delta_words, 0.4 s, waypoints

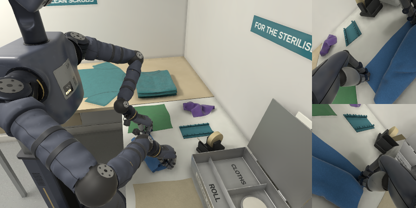R 32 745 628, 2 100 2, 85 -3 52, 0, tips 15 43 125, 21 51 126, 4 48 126, -13 47 122, -28 49 110. L -61 745 810, 2 100 0, -99 2 -16, 0, tips 14 -42 126, 22 -49 125, 4 -48 126, -13 -47 122, -28 -49 109. Base. Camera 1611, -1 56 83, 100 1 0

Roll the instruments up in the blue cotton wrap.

R up 1 tipnear 1 tipleft 1t501510497i499493498m500498499r500500500l500501500 L up 2 away 1 tipleft 1t501486495i499507497m500503498r500500500l500499500 B500500500
